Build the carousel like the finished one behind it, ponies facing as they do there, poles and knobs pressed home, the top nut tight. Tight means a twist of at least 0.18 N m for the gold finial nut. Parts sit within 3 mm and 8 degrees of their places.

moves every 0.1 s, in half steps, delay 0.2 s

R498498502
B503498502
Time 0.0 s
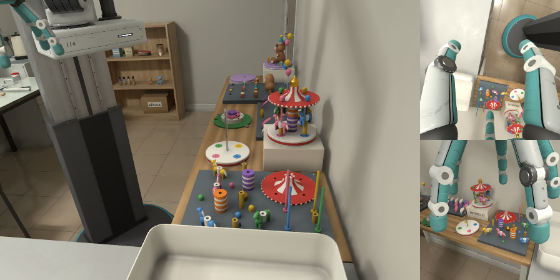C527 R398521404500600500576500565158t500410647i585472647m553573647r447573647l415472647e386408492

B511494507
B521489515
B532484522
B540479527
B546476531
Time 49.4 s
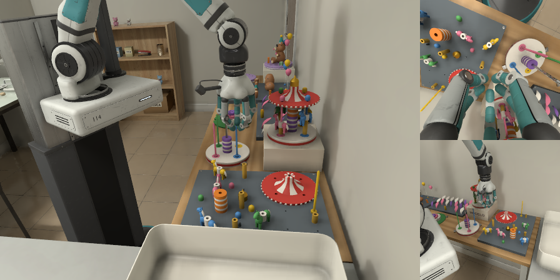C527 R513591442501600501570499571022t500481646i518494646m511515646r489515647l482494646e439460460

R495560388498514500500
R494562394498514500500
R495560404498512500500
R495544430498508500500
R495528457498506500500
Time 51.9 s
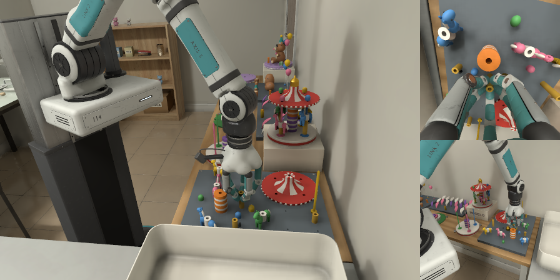C527 R511620407500600500580500559009t500487647i512496647m507510647r493510647l488496647e455478439

R498464500m493489493r506490493
R497452506l512505493
R493438529500502500500
R487432561500504500500
R484432591500506500500
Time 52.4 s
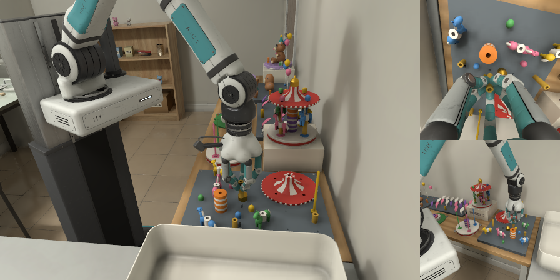C527 R511611408500600500581500559008t500487646i511496646m507509647r493510646l488496647e452474441

R481438608502506500500
R480442614502508500500
R480446616502508500500
R479452620502508500500
R479456622502508500500
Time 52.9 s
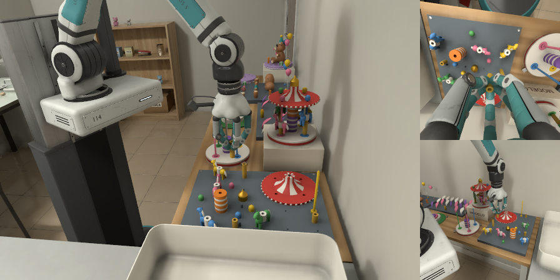C527 R507594434501600499584500554008t500487646i511496646m507509647r493510646l488496647e439461456

R479462624502510500500i489505493m494489493r505489493
R478468626502510502500
R478474628502508500500
R480480626502508500500
R479488622502508500500
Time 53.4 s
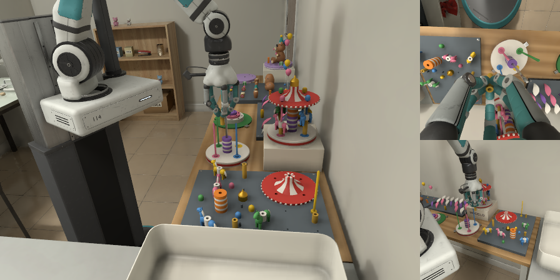C527 R502583470500600499588500547008t500487646i512496646m507509647r493509646l488496647e424454471

R483494613502508500500
R488510575
R494522536502502500500
R498518510
hold
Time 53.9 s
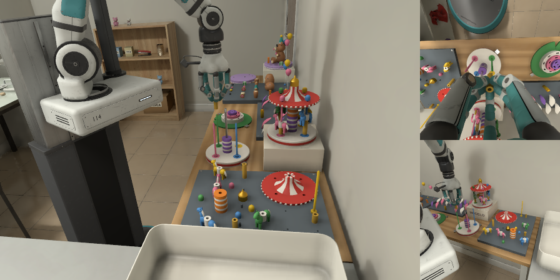C527 R498584494500600499591500542008t500487646i512496646m507509647r493509646l488496647e424454476

hold
hold
R498508500m495489493l513505492
R498518500500502498500
R498520500
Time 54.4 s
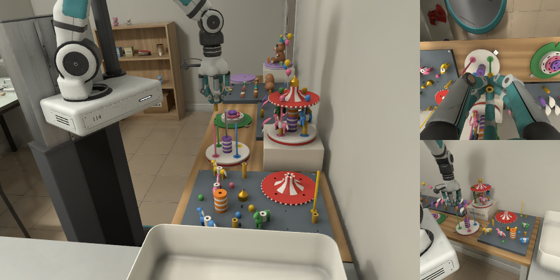C527 R498586494500600500591500542008t500487646i512496646m507509647r493509646l488496647e425454477

R498516500
R498514500
R498512498498500500500
R498506498
hold
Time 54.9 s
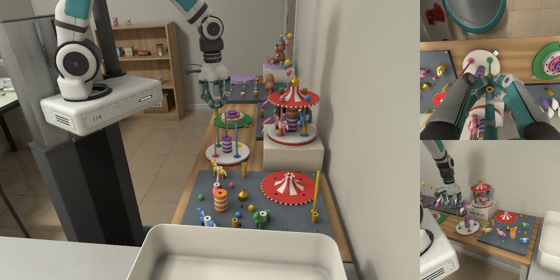C527 R498591494501600499591500541008t500487646i512496646m507509647r493509646l488496647e428455478

hold
R498512500
R498530500
R498552500
R498568500
R496578497
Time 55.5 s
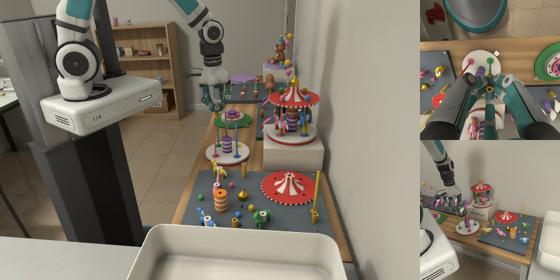C527 R499595494501600499591500541008t500487646i512496646m507509647r493509646l489496647e433457479

R496576497
R498568500
R498556500t500506497i491503495m496491495r504492495l509504494
R498538500t500502499i497501498m499497498r501497498l503501498
R498522500t500499500i501500500m500501500r500501500l499500500
